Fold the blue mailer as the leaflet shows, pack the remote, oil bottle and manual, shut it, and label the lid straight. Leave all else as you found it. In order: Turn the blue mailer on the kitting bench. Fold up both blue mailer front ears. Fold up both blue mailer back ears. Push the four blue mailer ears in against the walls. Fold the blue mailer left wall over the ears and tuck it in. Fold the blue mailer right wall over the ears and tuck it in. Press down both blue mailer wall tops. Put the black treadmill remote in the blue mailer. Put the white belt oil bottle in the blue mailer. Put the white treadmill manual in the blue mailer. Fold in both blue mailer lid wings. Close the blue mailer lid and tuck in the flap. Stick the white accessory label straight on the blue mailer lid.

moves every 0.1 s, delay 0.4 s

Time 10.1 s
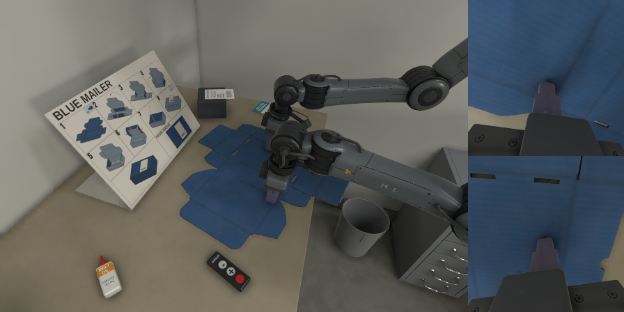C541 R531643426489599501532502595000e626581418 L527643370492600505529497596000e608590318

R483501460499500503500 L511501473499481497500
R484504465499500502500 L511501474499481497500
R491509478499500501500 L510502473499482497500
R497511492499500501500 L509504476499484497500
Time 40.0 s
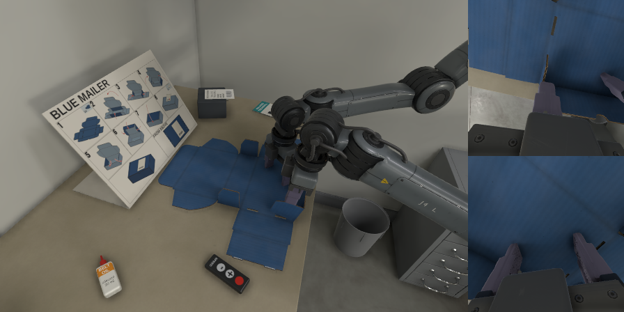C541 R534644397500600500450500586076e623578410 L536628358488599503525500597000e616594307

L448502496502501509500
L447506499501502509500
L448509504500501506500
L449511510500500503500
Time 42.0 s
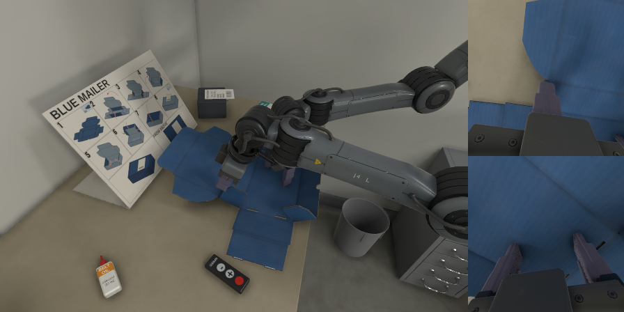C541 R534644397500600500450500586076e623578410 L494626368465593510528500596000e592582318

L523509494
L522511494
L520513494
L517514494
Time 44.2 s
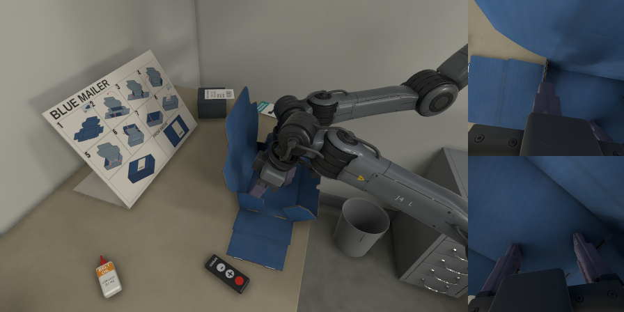C541 R535641397496600499450499586076e627581409 L514629364467594510528500596000e607591309

R515495501501482498500
R515497500501483497500
R515498500501483498500e509505500
R515499501501482498500e510506502
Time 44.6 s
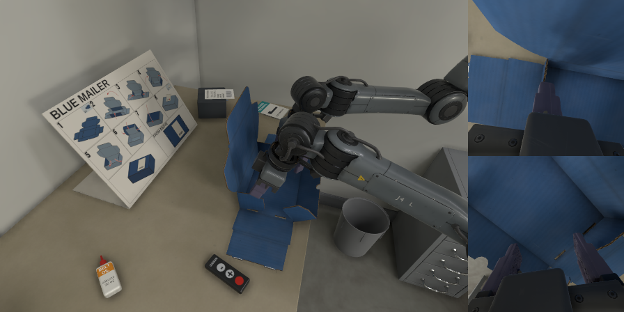C541 R542630397491600498434496575076e636586409 L514629364467594510528500596000e607591309

R515499501502482497500
R514499501502482497500
R515500505501484498500
R515501512501486498500
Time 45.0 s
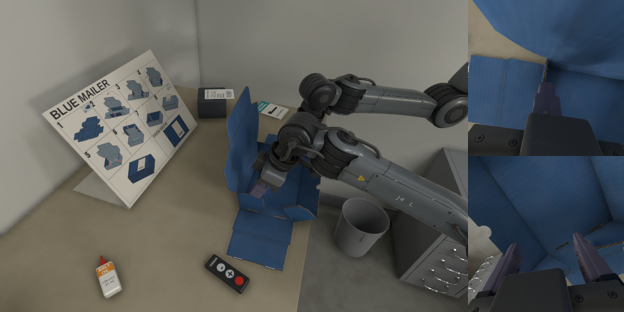C541 R549629397496600498414498551076e640589409 L514629363467594510528500596000e607591309

R513502519501491499500
R508503524500496500500
R501503521
R492500513
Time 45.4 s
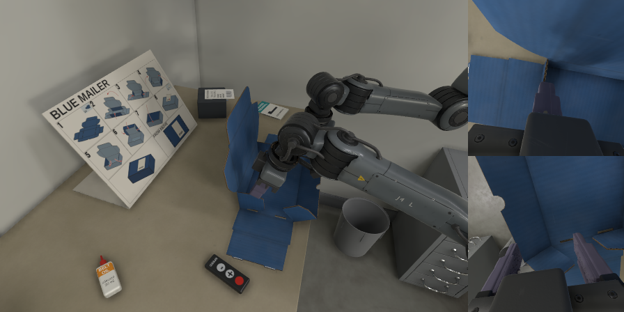C541 R555629400499600499405500532076e644591409 L514629363467594510528500596000e607591309

R487497507
R486495504
R486495504
R486497504
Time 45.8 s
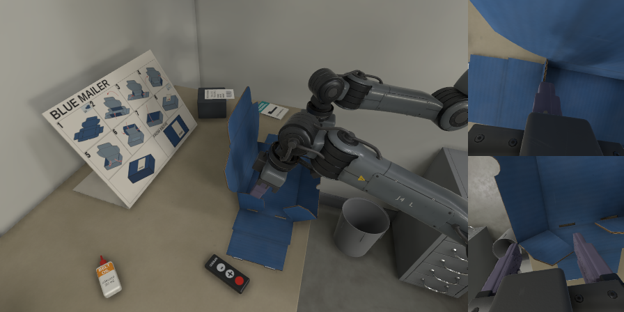C541 R556630408499600499404500528076e645591410 L514629364467594510528500596000e607591309

R486498505
R485500505
R485501505
R485503505
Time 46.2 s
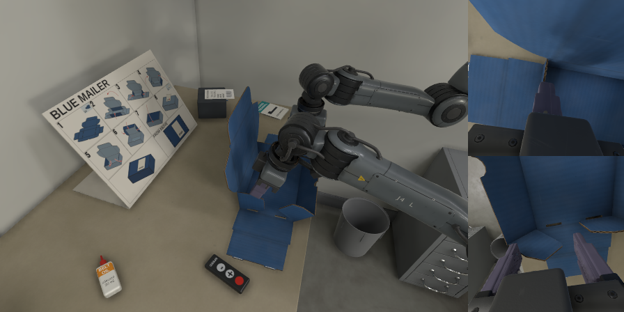C541 R549628410500600499404500528076e639588411 L514629363467594510528500596000e607591309

R486505505
R487506504
R490508504
R493510503
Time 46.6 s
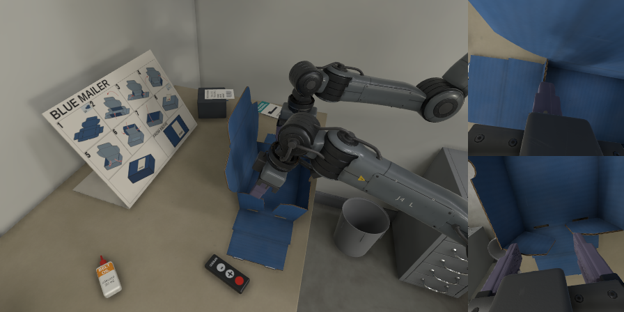C541 R543628412500600499404500528076e633585412 L514629363467594510528500596000e607591309

R497511502
R499511502
hold
hold
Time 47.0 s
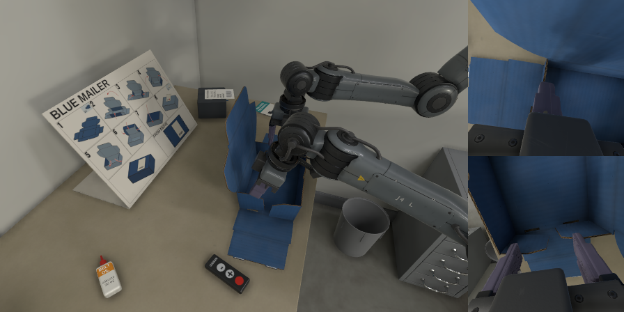C541 R539629413500600499404500528074e629583413 L514628364467594510528500596000e607591309

R498506502502501505511
R496502502503500510500
R497502501502500508500 L503511499
L502510499
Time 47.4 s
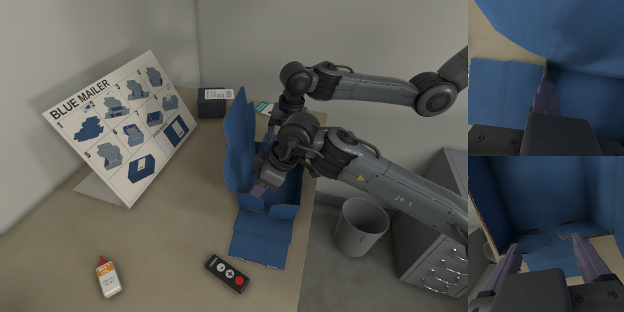C541 R539629413499600499404499528074e629583413 L514628364466594510528500596000e607591309

L503510498
L503510498
R501507500500501498500 L502509498
R501509499499502495500 L502508498
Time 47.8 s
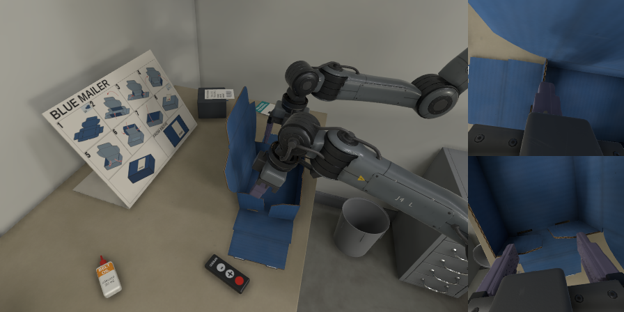C541 R537628413490599502404490528085e632585415 L515629364467594510528500596000e607591309

R501510499498502494500
R502510497498502495500 L500505498
R503509497 L499495498
R503508498500501500500 L498486494
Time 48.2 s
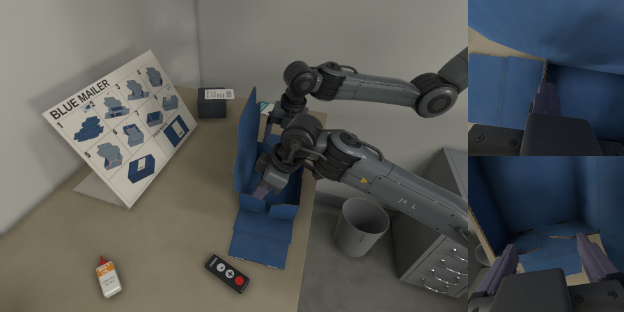C541 R537628413495600501404495529085e630583414 L516630363467594510528500596000e608592308

L498485481500500499500
L499493467499499498500
L501501458499499498500
L502504455499499498500
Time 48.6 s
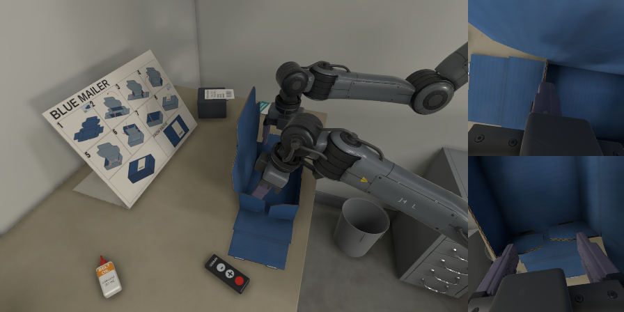C541 R537629413500600500405500530085e627581414 L515627362467594510528500596000e608592308

L503505454499499498500
L502505455499499498500
L502506455499499497500
L502505458
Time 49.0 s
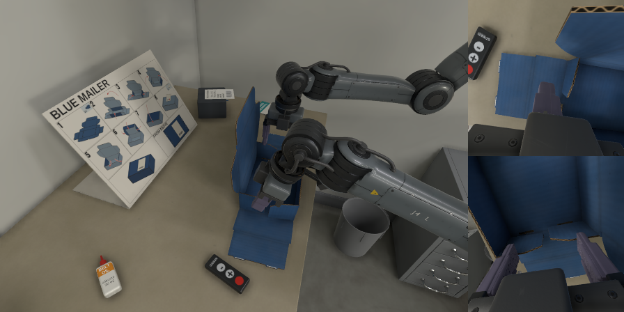C541 R537629413500600500405500531085e627581414 L515625345470595508527500596000e613594305

L502504473499499499500
hold
hold
hold
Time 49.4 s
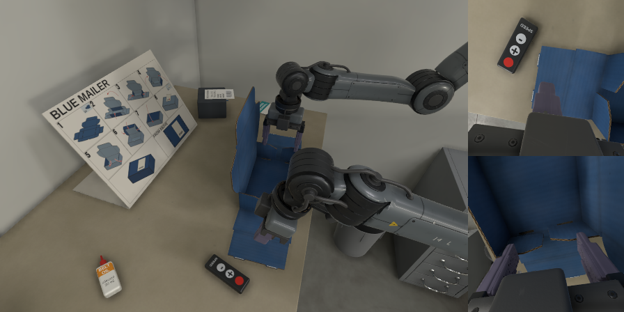C541 R537629413500600500405500531085e627581414 L516627326473596507526500597000e617595304

hold
hold
hold
L502501499
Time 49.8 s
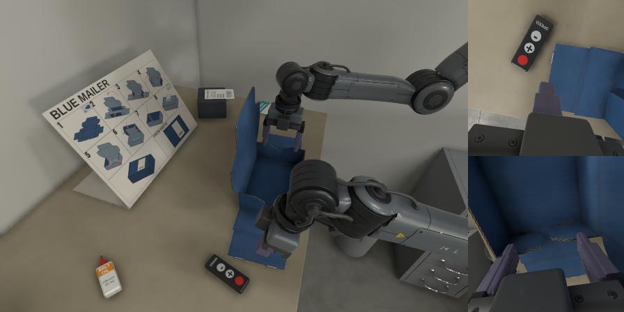C541 R537629413500600500405500531085e627581414 L516628324473596507525500597000e618595303

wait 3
L512513493499500497500
L520526488499500495500
L515532489499500495500
L505532494500500496500
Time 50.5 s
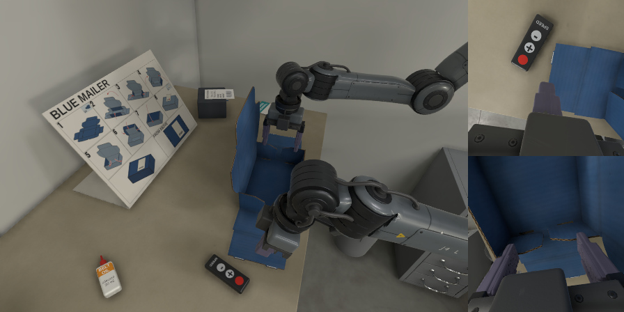C541 R537629413500600500405500531085e627581414 L516628324473596507525501597000e618595303

L501525498500500498500
L502516502
L503508503
L503502505
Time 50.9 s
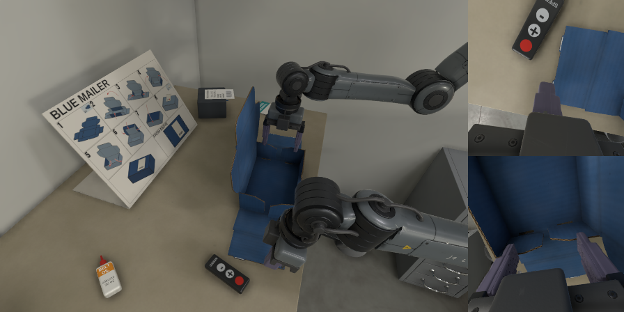C541 R537629413500600500405500531085e627581414 L521639320479598505525500597000e621596303

L503497505
L502493503
L502489504
L503487505
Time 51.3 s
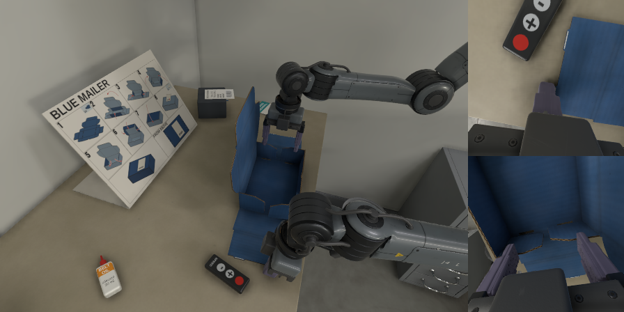C541 R537629413500600500405500531085e627581414 L521644321480598505525500597000e622596302

L503486507
L504485509
L504485511
L505487513
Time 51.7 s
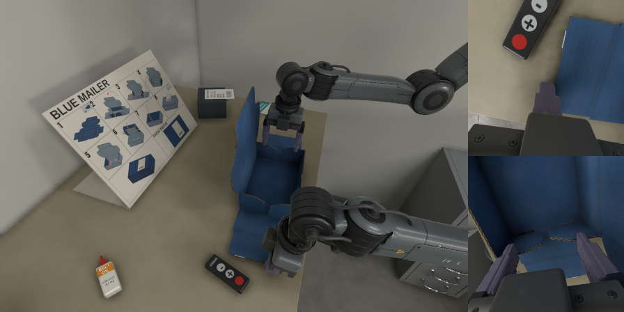C541 R536629413500600500405500531085e627581414 L522641322480598505525500597000e621596302

L505489514
L505491514
L504495510
hold
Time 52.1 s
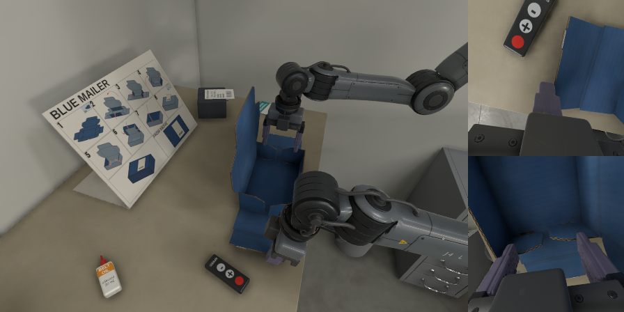C541 R536629413499600500405500531085e627581414 L522634325480598505525501597000e621596302

L502501503
hold
hold
L502502502500500500540
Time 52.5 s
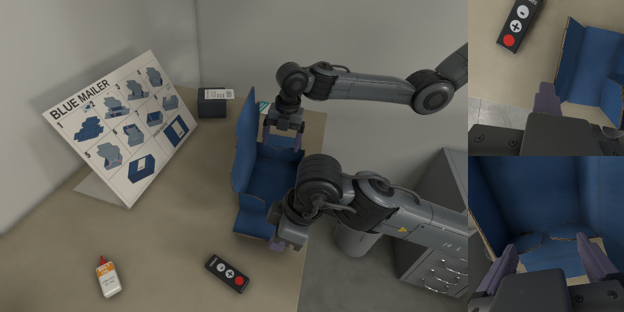C541 R536629413499600500405500531085e627581414 L523630329480598505525500597000e620596302

L502502502500500500540
L502502502501500500540
L502502502501500500540
L502502502501500500540
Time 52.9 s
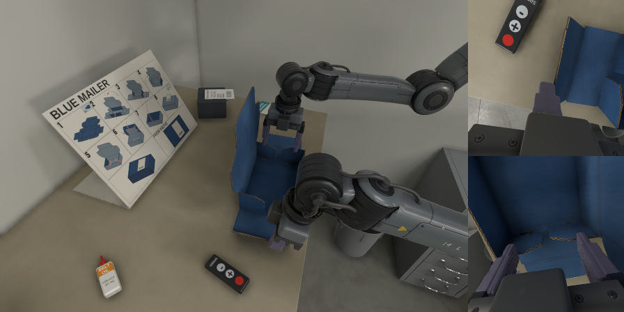C541 R536629413499600500405500531085e627581414 L523630329480598505525501597000e620596302

L502502502500500500540
L502501501500500500536
hold
hold
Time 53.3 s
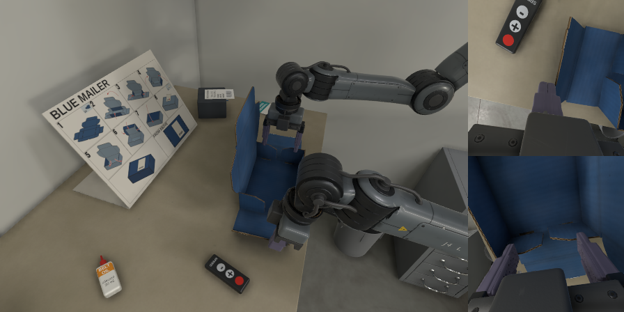C541 R536629413499600500405500531085e627581414 L523630329480598505525500597014e620596302

hold
hold
hold
Le497499496
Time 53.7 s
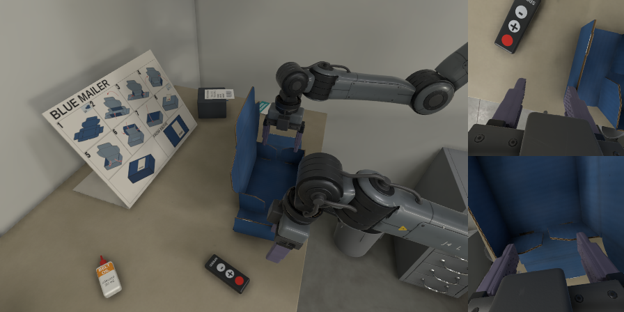C541 R536629413499600500405500531085e627581414 L523630329479598505525500597057e620596302

hold
L501501500e493499494
Le491499494
hold
Le491498496
Le488497495
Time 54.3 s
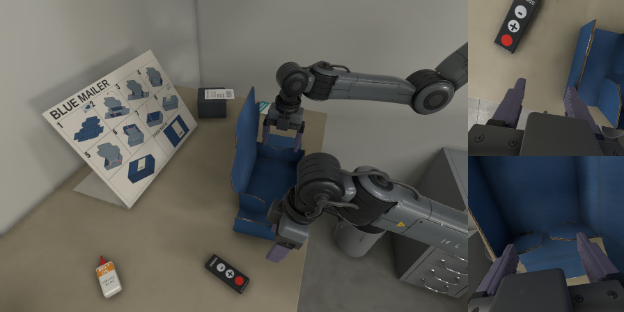C541 R536629413499600500405500531085e627581414 L523630329480598505525500597057e619595301

Le489497496
Le489497497
L500501502502500498500
L498500507507501493500e489496519
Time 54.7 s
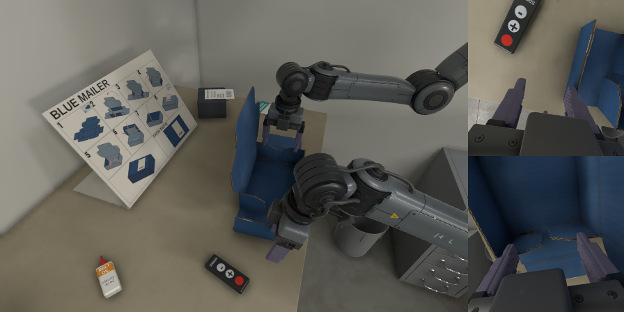C541 R536629413499600500405500531085e627581414 L523630329479598505525500597058e615594299

L496498512512502490500e485494529
L494497514513503490500
L494498515514502491500
L494498515514502493500
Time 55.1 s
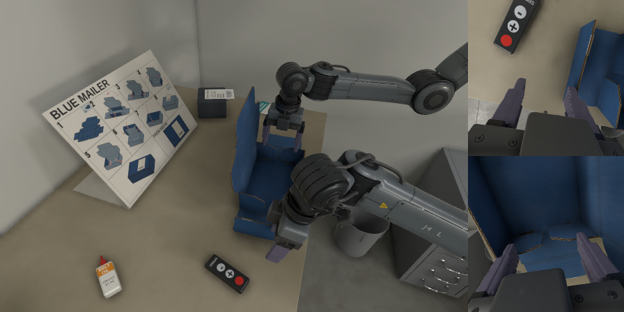C541 R537629413499600500405500531085e627581414 L523630330484598510526494596057e611593302

L494498516514502495500
L494498515515501496500
L496499516515501496500
L500499516513501497500
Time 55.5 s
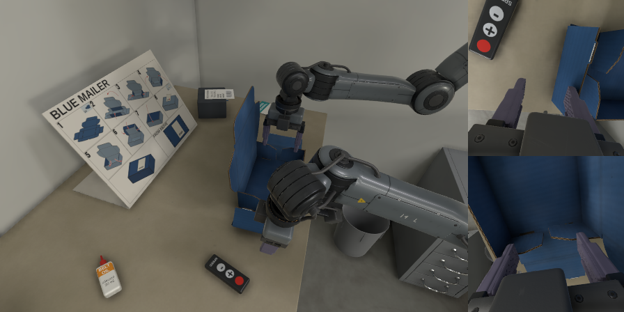C541 R537629413499600500405499531085e627581414 L520629336497596529527473592057e605589315

L504499516512501497500
L506500516511501497500
L506500516509501497500
L506500516
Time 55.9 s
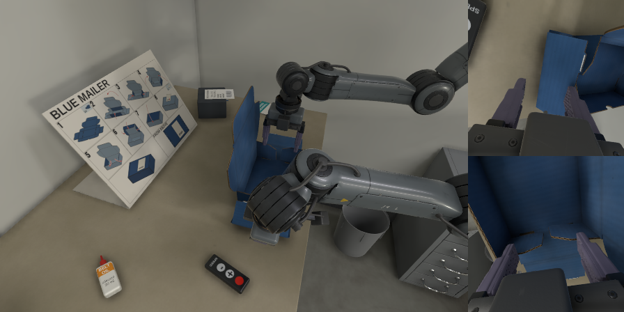C541 R537629413499600500405499531085e627582414 L518628343504587549527452583058e600584325

L506501516e502499505
L505501516498500501500e502500503
L505502516496499501500e503500502
L505502517494499502500e503501502
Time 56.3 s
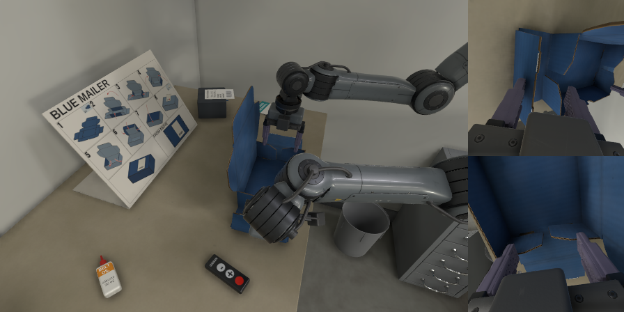C541 R537629413499600500405499531085e627582414 L519628349508579561526439575058e600582331

L506503516492499502500e504502500
L506504516488499503500e504503498
L505504513487499503500
L503502507493499502500
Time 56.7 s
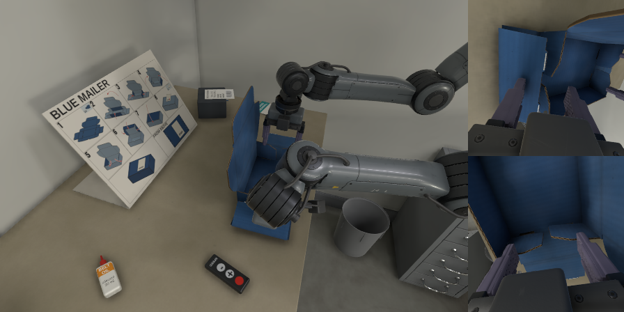C541 R537629413499600500405499531085e627582414 L521628357506581558526443578058e601582332

hold
hold
hold
hold
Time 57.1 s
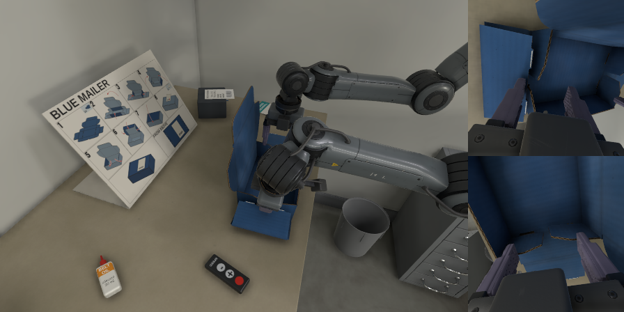C541 R537629413499600500405499531085e627582414 L523629363502590543527458586058e602583330

L499484493500500500460
L496469485498500501460e493508470
L491478470493499505460
L488493459488498508500
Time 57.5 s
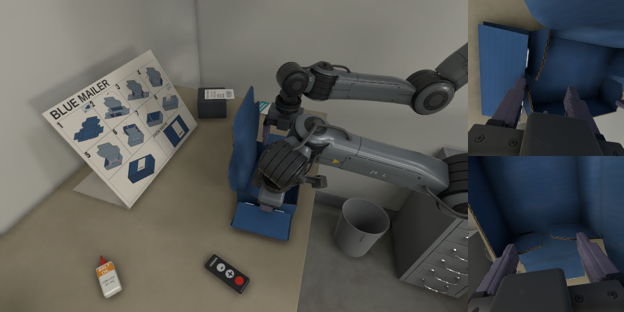C541 R537629413499600500405499531085e627582414 L523629363501590543527458587058e603583330

L485502452485498509460
L484506452485498510465
L485510453485498510500
L487515457486498509500
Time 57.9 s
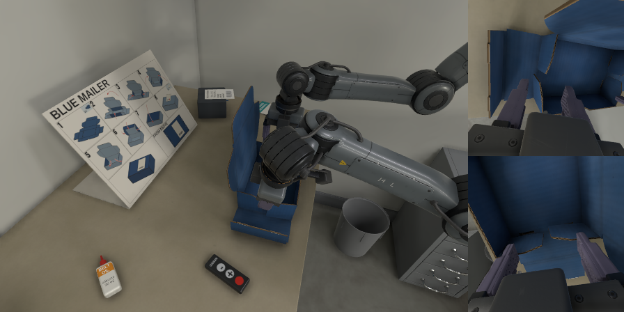C541 R537629413499600500405499531085e627582414 L519620351494594533528470591035e600587316

L490527472491498507500
L497539490495499503500
L505535509
L508524520e511499527
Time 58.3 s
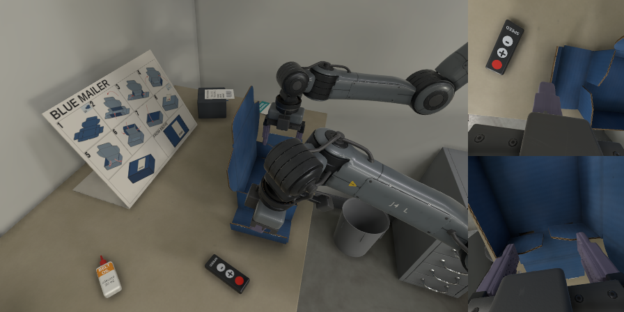C541 R537629413499600500405499531085e627582414 L511626328478597509528497596000e601589305

L508517522
L507513520
L506512515
L505512512
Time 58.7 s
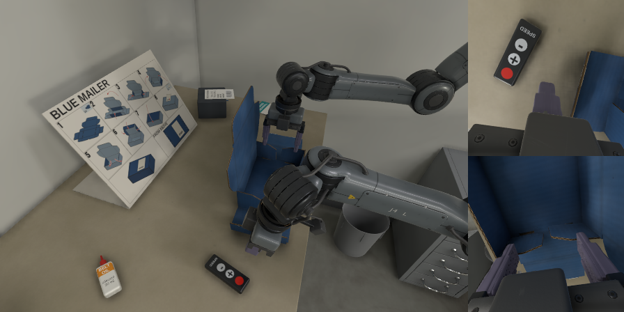C541 R537629413499600500405499531085e627582414 L512638332477597507527500596000e607590317

L505508511
L504502510
L504495507
L503489506
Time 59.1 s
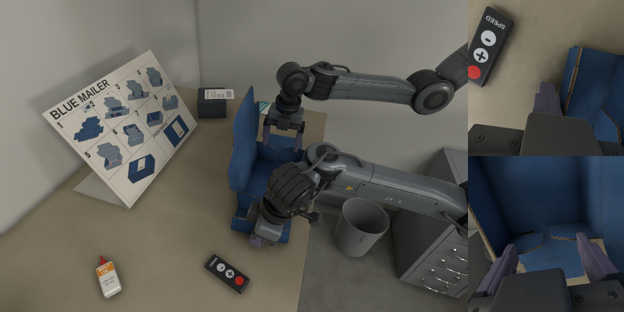C541 R537629413499600500405499531085e627582414 L514644340477597506527500596000e610589323

L504486507
L504486508
L504487509
L504487510
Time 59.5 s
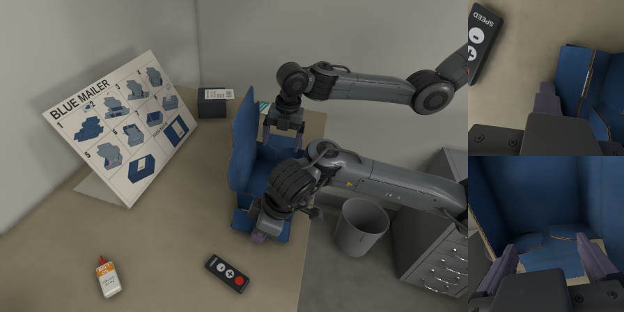C541 R536629413499600500405499531085e627582414 L515641341477597506527501596000e609589322

L505487512
L505489513
L505494514
L506498516
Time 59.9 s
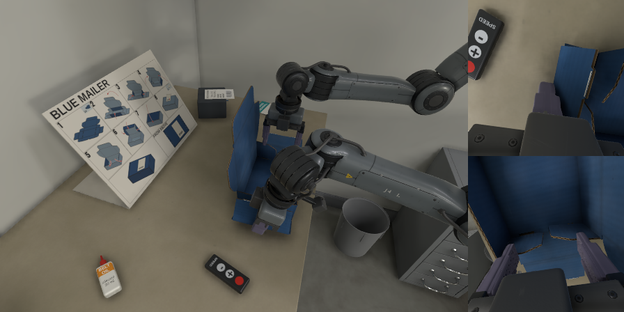C541 R536629413499600500405499531085e627582414 L515635343477597505527501596000e606589318

L507501519
L508505522
L508504519
L505502512
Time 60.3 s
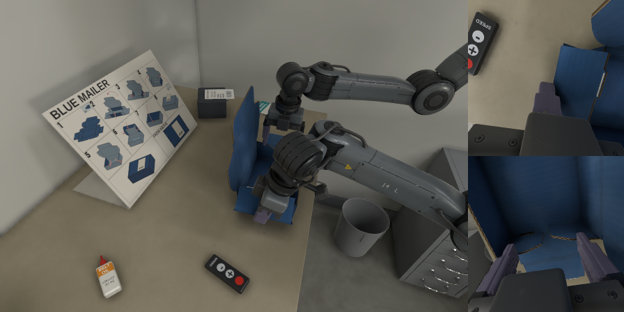C541 R536629412499600500405499531085e627581414 L516631347477597505527501596000e603588315

L501501497
L496500482
L494499475
L493498474
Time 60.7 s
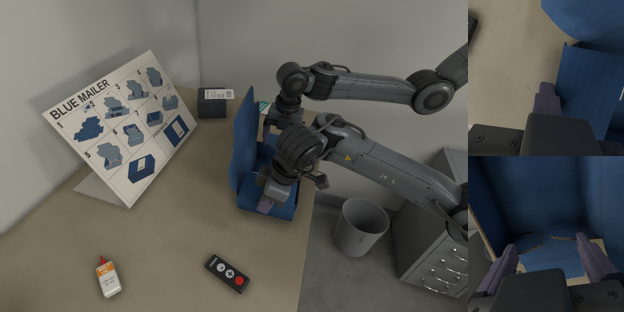C541 R537629413499600500405499531085e627582414 L519632355477597506527500596000e604588319

L493498474
L494499475
L497500485
L500500495
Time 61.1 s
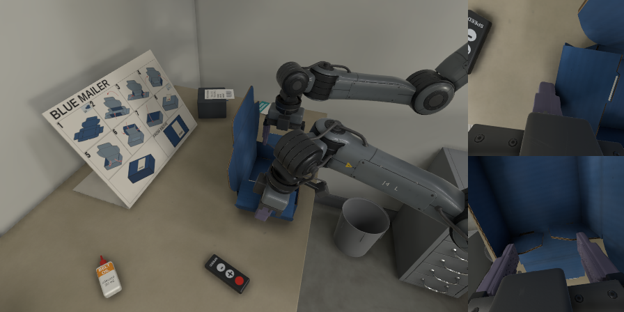C541 R537629413499600500405499531085e627582414 L516632346477597507527500596000e604589315

hold
hold
L501499499507501497540
L501498498513503493540
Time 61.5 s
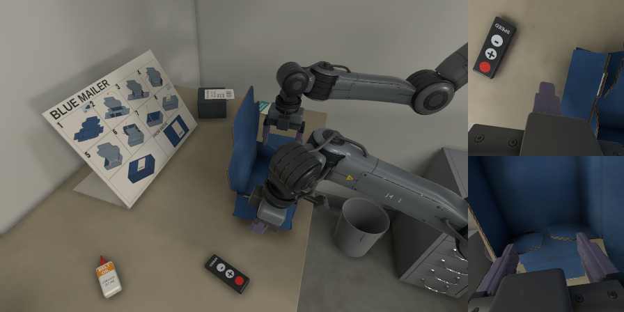C541 R537629413499600500405499531085e627582414 L514631339477597507527500596000e604589312

L502498498515503491540
L502497498515503491540
L501497498515503492540
L501498498515503492540
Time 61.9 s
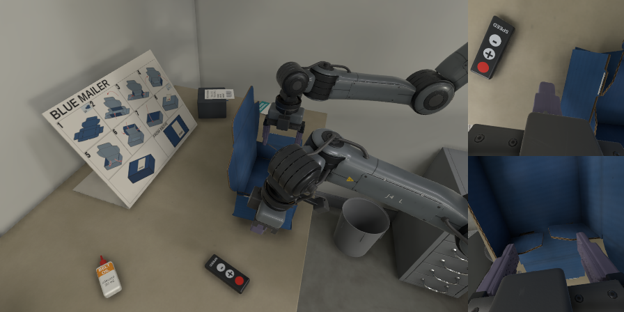C541 R537629413499600500405499531085e627582414 L514631339482597517529489595000e604589316

L502498499515503492530
L502499501515503492500
L503501505514502492500
L505504509512502493500
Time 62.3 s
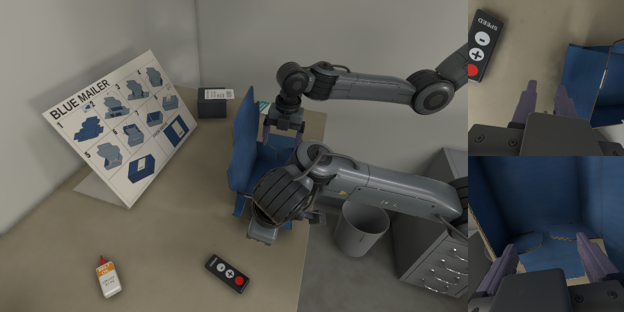C541 R537629413499600500405499531085e627582414 L514629338496592540530463588042e600585321

L507508514507502496500
L507511518503500499500
L507509519501500500500
L507505518
